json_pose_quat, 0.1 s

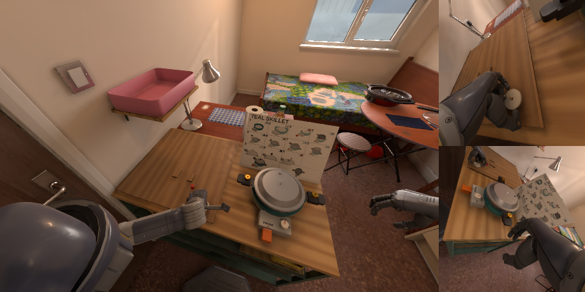R 432 -426 192, 0 0 -100, 53 85 1, 39, tips 15 20 124, 24 74 126, 6 74 125, -10 40 66, -21 38 60. L 366 177 15, -1 0 -100, -93 -36 0, 33, tips 15 -13 109, 15 -80 110, 6 -43 74, -10 -41 66, -21 -39 59. Base. Camera 111 23 673, 69 21 -69, 30 -96 0
{"right": {"position": [0.432, -0.426, 0.192], "rotation": [0.001, 0.277, 0.961, 0.003], "gripper": 0.039, "thumb": [0.015, 0.020, 0.124], "index": [0.024, 0.074, 0.126], "middle": [0.006, 0.074, 0.125], "ring": [-0.010, 0.040, 0.066], "little": [-0.021, 0.038, 0.060]}, "left": {"position": [0.366, 0.177, 0.015], "rotation": [0.001, 0.825, -0.566, -0.002], "gripper": 0.033, "thumb": [0.015, -0.013, 0.109], "index": [0.015, -0.080, 0.110], "middle": [0.006, -0.043, 0.074], "ring": [-0.010, -0.041, 0.066], "little": [-0.021, -0.039, 0.059]}, "base": [0.000, 0.000, 0.000]}

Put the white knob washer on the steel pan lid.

{"right": {"little": [-0.021, 0.039, 0.059]}, "left": {"gripper": 0.030, "thumb": [0.016, -0.017, 0.106], "index": [0.016, -0.076, 0.107], "middle": [0.006, -0.044, 0.074], "little": [-0.021, -0.039, 0.058]}}
